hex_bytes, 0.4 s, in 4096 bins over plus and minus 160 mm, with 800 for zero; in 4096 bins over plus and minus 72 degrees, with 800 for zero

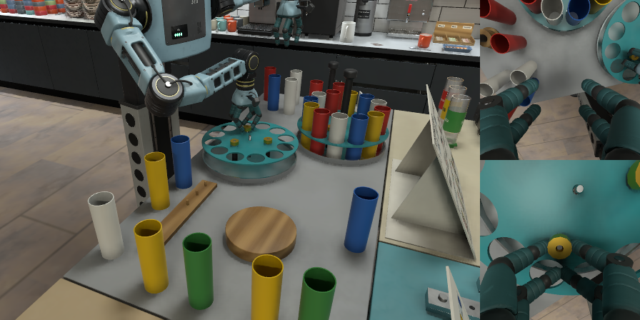R 19 506 1125, 0 100 0, -91 0 -42, 19, tips 18 -18 130, 19 17 130, -19 6 126, -19 -4 126. L 170 262 1322, 0 100 0, -61 0 -79, 50, tips 19 33 131, 19 -33 131, -19 -33 131, -19 33 131. Base. Camera 593, 0 50 87, 100 0 0

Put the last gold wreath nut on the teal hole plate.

84275A802809800CFDF5F8008008007FA7F47FA80080080080080D8008008008008008008008D2800800800800800800800800800800800800800800800
